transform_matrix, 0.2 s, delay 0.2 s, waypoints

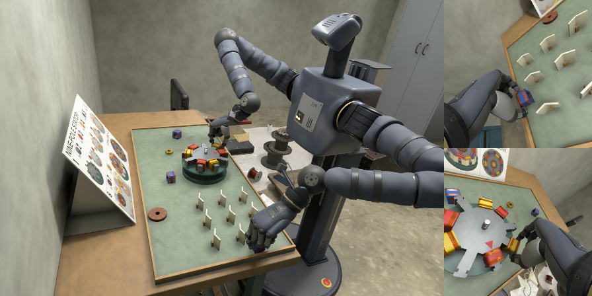R 428 -104 98, 2 2 -100, 64 -77 0, 15, tips 15 25 124, 15 67 125, 7 45 63, -10 43 56, -22 42 51. L 462 353 48, 0 0 -100, -100 -5 0, 26, tips 15 -18 124, 15 -75 126, 6 -43 74, -10 -40 66, -22 -39 60. Base. Camera 795 808 628, -34 -81 -48, -93 34 9
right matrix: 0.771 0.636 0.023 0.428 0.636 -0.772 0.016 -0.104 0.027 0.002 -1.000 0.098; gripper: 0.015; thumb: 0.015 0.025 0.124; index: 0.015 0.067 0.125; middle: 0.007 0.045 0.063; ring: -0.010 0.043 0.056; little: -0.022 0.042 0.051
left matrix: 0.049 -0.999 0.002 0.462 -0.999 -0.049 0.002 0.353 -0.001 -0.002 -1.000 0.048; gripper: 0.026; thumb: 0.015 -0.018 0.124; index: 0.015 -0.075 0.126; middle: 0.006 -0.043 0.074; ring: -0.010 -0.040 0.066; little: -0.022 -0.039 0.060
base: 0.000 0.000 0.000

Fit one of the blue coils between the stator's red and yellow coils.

right matrix: 0.771 0.636 0.015 0.439 0.636 -0.771 0.014 -0.095 0.021 -0.001 -1.000 0.099; gripper: 0.000; thumb: 0.016 0.046 0.118; index: 0.018 0.046 0.119; middle: 0.006 0.044 0.063
left matrix: 0.050 -0.999 0.003 0.462 -0.999 -0.050 0.004 0.352 -0.004 -0.003 -1.000 0.048; index: 0.015 -0.074 0.126; little: -0.021 -0.039 0.059
